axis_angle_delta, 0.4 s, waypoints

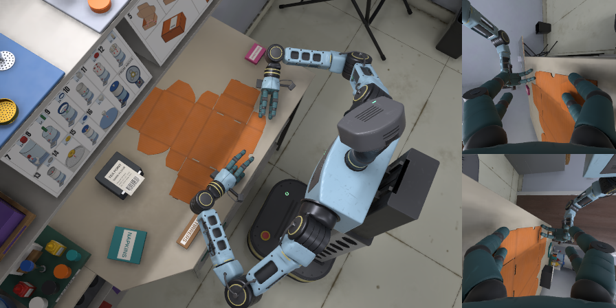R 363 -144 71, -35 88 -32, -13 30 95, 89, tips 19 -53 131, 19 53 131, -19 53 131, -19 -62 129. L 351 70 64, -21 -92 -34, 8 33 -94, 89, tips 19 52 131, 19 -53 131, -19 -53 131, -19 48 132. Base. Camera 225 529 1491, 12 -31 -94, -88 -48 5

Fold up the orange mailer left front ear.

right position: 0.5 -2.6 -1.2; rotation: 0.83 0.39 -0.39 3.9; gripper: 9.0; thumb: -0.1 0.0 0.1; index: 0.0 0.0 0.0; middle: 0.0 0.0 0.0; ring: 0.0 -1.5 -0.7
left position: 0.1 0.0 -0.2; rotation: 0.64 0.77 0.10 0.3; gripper: 9.1; thumb: 0.0 0.2 0.0; index: 0.0 0.0 0.0; middle: 0.0 0.0 0.0; ring: 0.0 2.1 -0.5
base: 0.0 0.0 0.0
